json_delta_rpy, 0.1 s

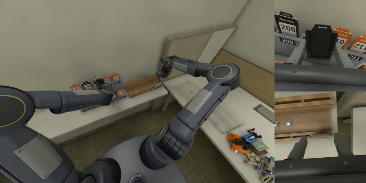R 522 -450 118, 30 1 -95, 2 -100 0, 57. L 555 34 201, 89 9 -44, 15 -98 10, 60. Base. Camera 43 -31 684, 58 -24 -78, -39 -92 0

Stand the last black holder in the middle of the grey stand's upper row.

{"left": {"position": {"x": 10.6, "y": 7.2, "z": 0.9}, "rotation": {"roll": 1.9, "pitch": -1.9, "yaw": -1.8}, "grip": 0.49}}
